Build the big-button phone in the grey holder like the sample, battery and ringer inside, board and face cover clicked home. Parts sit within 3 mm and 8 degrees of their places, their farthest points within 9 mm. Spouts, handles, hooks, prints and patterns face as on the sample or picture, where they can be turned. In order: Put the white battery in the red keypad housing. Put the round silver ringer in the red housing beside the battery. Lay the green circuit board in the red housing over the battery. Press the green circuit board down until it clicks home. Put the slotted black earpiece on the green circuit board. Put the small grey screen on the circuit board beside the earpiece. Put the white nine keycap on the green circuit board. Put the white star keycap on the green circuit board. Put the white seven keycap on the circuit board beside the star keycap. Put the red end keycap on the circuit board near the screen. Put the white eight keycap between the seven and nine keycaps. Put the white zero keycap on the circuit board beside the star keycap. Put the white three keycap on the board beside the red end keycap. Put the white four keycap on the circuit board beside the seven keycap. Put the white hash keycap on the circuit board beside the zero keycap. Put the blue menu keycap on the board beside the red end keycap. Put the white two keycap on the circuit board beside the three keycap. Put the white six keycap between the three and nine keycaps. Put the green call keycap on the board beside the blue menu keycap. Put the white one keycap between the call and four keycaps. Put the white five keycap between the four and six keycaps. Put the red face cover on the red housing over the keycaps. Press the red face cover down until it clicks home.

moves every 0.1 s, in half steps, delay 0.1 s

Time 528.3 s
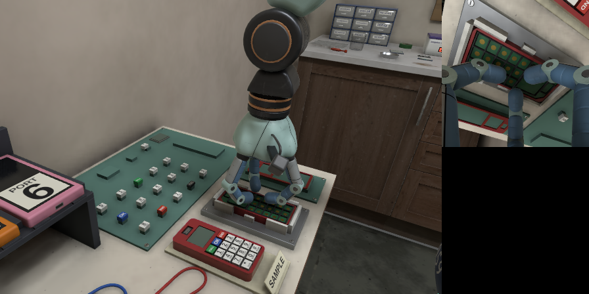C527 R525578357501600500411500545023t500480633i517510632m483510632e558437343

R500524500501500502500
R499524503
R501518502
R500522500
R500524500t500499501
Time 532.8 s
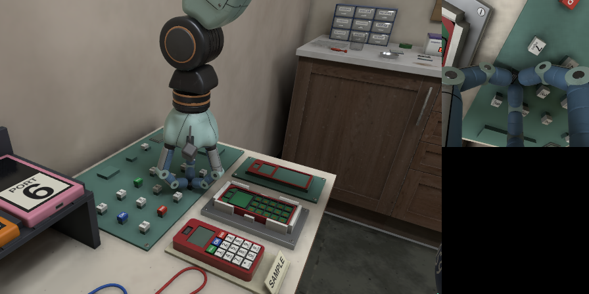C527 R496583372500600501411500545010t500487632i511506633m489506633e545452350

Rm504497497
hold
hold
R502490499
R507478495501500502500
R528472483504500509500i495498497
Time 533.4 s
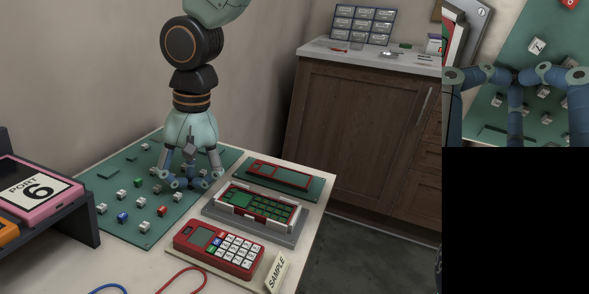C527 R497582372500600501411499545010t500487632i511506633m489506633e545451350

R551472472508500514500
R566480464508498516500m505497497
R565494463508498514500
R548504473506500511500
R530506484503500507500
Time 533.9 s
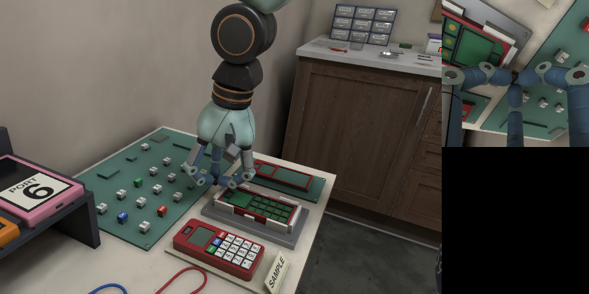C527 R509577365488599506411486544010t500487632i511506633m489506633e555439344

R514504492
hold
hold
hold
R500504500
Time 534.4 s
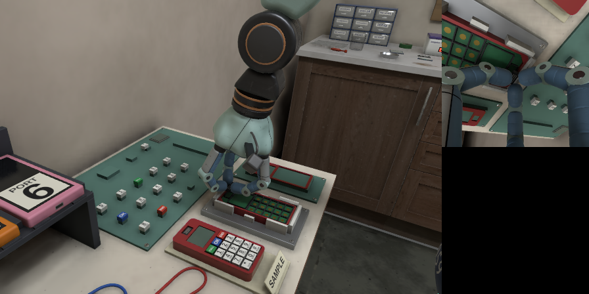C527 R513578363484598508412482544010t500487632i511506633m489506633e557438344

R501510502502498499500
R501512502
R500510500
hold
hold
